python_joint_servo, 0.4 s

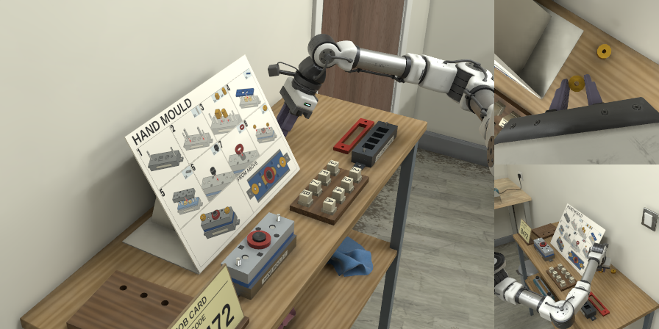R joints 60 83 -76 104 -90 78 -7, 795 -5 57, 29 35 -89, 77 -64 0, 29. Torso joints 600. Camera 8 1189 894, 50 -67 -55, -81 -59 -1
arm.servo_j([1.046, 1.454, -1.333, 1.815, -1.575, 1.360, -0.125])
arm.gripper.move(0.029)
torso.move(0.600)

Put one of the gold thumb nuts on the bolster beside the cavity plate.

arm.servo_j([1.138, 1.487, -1.244, 2.088, -1.516, 1.425, 0.074])
arm.gripper.move(0.000)
torso.move(0.603)
